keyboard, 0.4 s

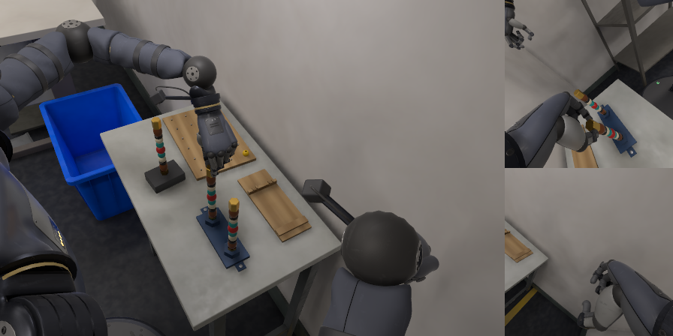R 216 510 266, 0 100 0, 78 0 62, 21, tips 16 22 106, 17 73 107, 6 44 74, -10 40 66, -22 39 59. L -56 669 604, -1 100 -1, -42 1 91, 8, tips 16 -31 124, 15 -62 125, 6 -45 63, -10 -43 56, -22 -42 51. Base. Camera 895, 5 74 67, 100 -6 0

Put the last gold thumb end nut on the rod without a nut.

R> x1 L> e46 x8
